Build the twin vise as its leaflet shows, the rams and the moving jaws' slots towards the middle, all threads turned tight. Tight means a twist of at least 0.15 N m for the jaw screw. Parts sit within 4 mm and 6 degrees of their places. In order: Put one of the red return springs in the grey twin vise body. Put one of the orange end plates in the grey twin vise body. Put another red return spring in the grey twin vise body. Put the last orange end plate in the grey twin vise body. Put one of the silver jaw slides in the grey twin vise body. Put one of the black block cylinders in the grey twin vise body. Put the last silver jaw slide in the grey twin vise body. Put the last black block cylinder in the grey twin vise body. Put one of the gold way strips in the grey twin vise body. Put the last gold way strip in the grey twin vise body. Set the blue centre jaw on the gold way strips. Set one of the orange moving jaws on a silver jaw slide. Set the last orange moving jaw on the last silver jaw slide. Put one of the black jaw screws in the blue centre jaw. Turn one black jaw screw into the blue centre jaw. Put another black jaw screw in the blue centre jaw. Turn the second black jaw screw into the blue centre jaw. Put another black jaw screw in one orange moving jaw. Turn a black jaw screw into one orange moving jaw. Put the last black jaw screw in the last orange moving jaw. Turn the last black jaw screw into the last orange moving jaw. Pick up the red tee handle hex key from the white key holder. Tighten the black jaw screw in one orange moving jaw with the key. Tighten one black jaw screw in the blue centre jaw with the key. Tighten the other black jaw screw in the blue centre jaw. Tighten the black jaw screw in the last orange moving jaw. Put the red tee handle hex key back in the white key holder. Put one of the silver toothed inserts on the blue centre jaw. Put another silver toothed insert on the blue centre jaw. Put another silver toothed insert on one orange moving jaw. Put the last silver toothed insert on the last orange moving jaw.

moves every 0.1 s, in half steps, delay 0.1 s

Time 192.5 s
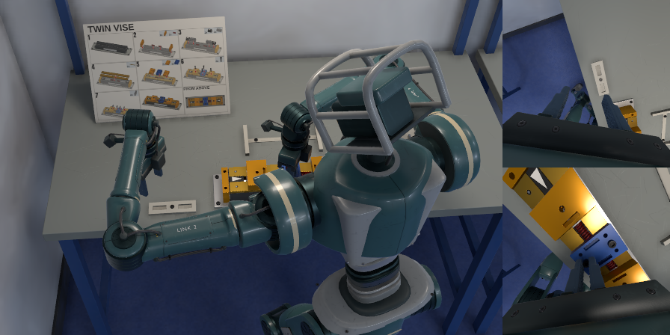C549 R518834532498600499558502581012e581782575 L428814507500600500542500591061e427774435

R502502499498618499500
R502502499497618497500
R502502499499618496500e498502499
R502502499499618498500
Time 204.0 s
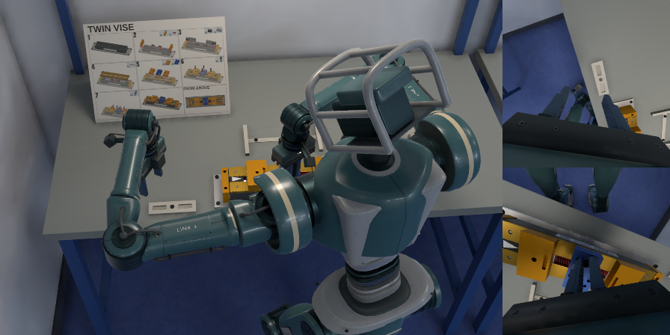C549 R518834532498600498409498459012e582780575 L428814507500600500542500591061e427773435

R501500502499620498500
R501500502499620498500e500498500
R501500502499620498500
R501500502499620498500
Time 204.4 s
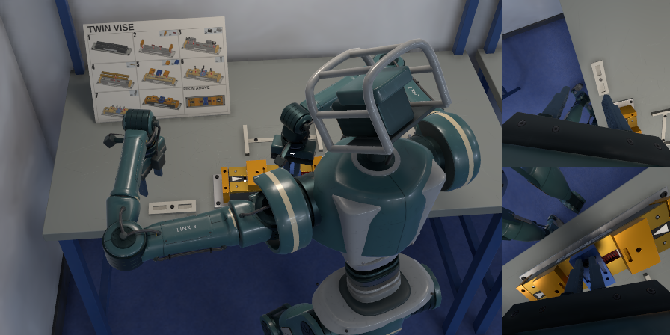C549 R518834532498600499411499546012e581780575 L428814507500600500542500591061e428773435

R501500502499620498500
R502500501498620499500
R502500501498620499500
R502500501499620496500
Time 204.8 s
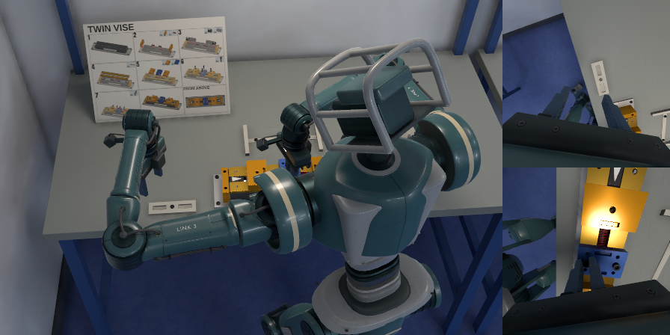C549 R518834532498600499481501598012e582782575 L428814507500600500542500591061e428773435

R502500499499620496500
R502500499499620498500e500502500
R502500499498620499500
R502500499497620497500
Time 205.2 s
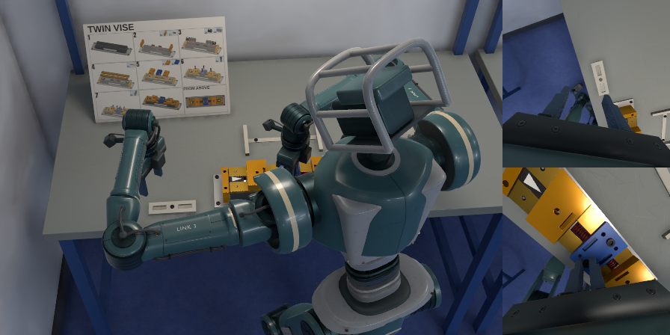C549 R518834532498600499565502576012e582783575 L428814508500600500542500591061e428773435

R502500499497620497500
R502500499499620498500
R502500499499620498500e500502500
R500500500498620499500
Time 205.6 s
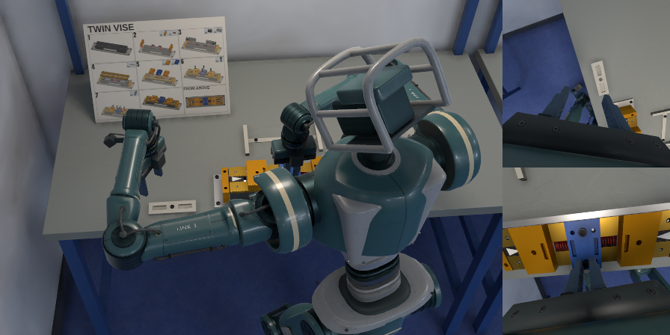C549 R518835532498600499600502496012e582784575 L428814507500600500542500591061e428773435

R500500500498612499500
R500500500499570498500
R500500500499524498500
hold
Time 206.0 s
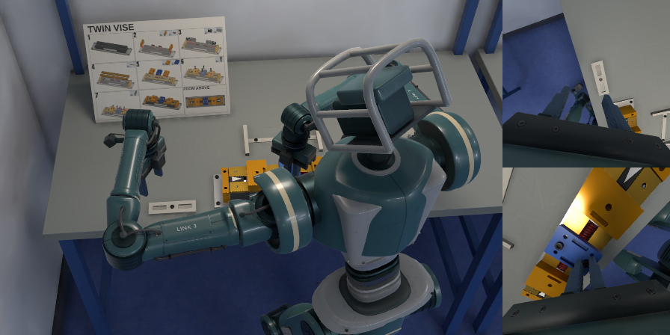C549 R518835532498600499578501437012e582785574 L428814507500600500542500591061e428773435

hold
R500500500500450500510
R500500500501400502506
R500500500501382502500
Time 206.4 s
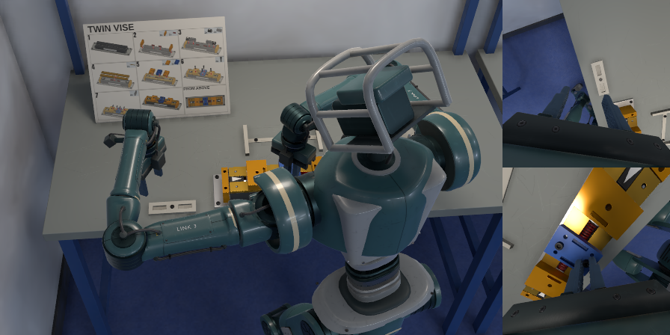C549 R518835532499600499591501458020e582784575 L428814507500600500542500591061e428773435

R500500500501382502500
R500500500502380501500
R500500500502380501500
R500500500501380502500
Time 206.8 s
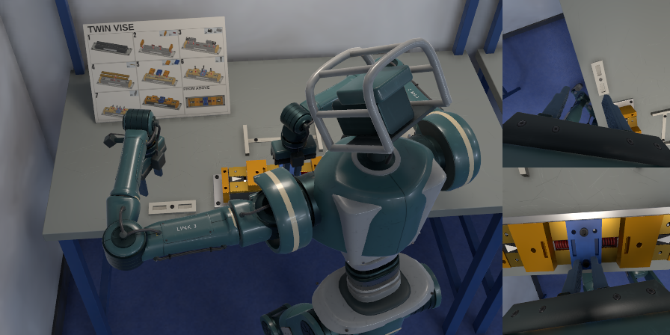C549 R518835532499600499589502545018e581782575 L428814507500600500542500591061e428773435

R500500500501380502500
R500500500501380502500
R500500500501380502500
R500500500502382501500
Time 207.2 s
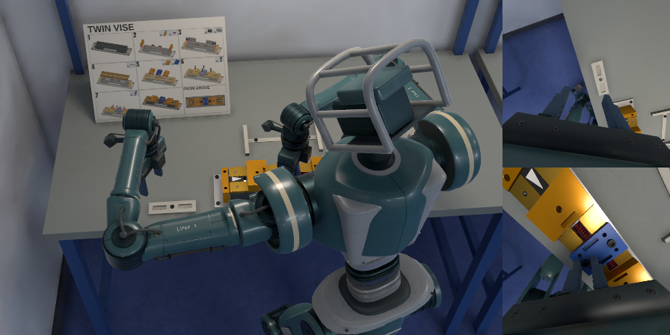C549 R518835532499600498520502598018e581781575 L428814507500600500542500591061e428773435

R500500500502382501500
R500500500501380502500
R500500500501380502500
R500500500501380502500
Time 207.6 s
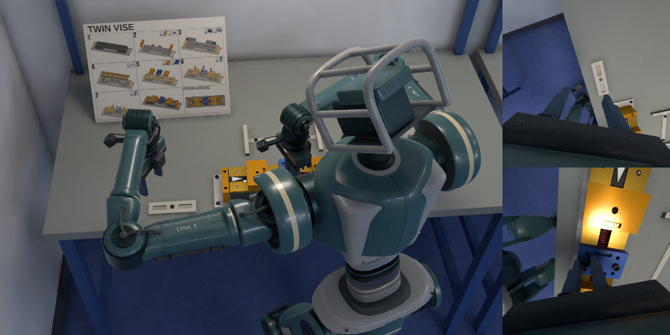C549 R518835532499600499437500577018e581780575 L428814507500600500542500591061e428773435

R500500500501380502500
R500500500501380502500
R500500500501380502500
R500500500502380501500
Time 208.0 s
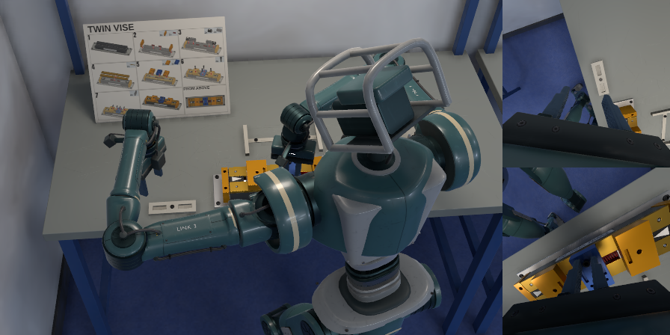C549 R518835532498600498400498498018e581779575 L428814507500600500542500591061e428773435

R500500500502380501500
R500500500501380502500
R500500500501382502500
R500500500502382501500
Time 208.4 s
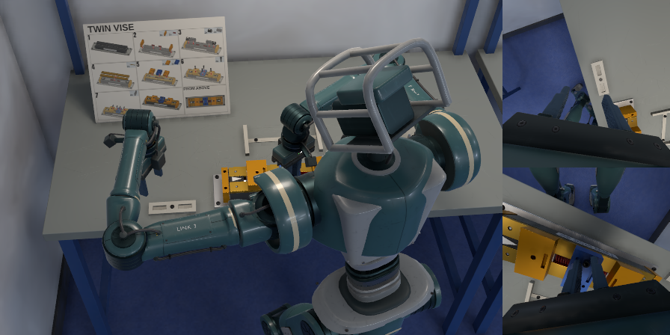C549 R518835532498600499439498421018e582778575 L428814507500600500542500591061e428773435

R500500500502380501500
R500500500501380502500
R500500500501388502500
R500500500500430500500
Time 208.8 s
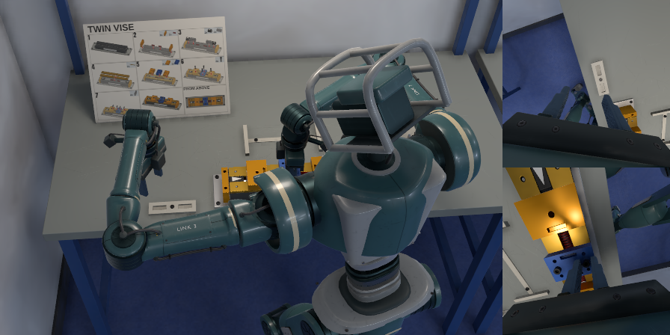C549 R518835532498600498523499403018e582778575 L428814507500600500542500591061e428773435

R500500500500474500500
hold
hold
R500500500500552500488
